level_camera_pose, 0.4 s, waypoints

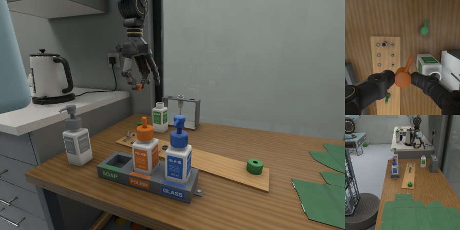R -142 104 712, 0 100 1, 52 -1 85, 21, tips 0 -23 175, 30 101 175, 0 21 177, -30 94 176. Base. Camera 339, 0 32 95, 100 0 0
R464526428500600501552499585021t500500500i500500500m500500500r500500500 B500500500

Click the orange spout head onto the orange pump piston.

R470526406499600501493499600006t500522490i500506495m500465483
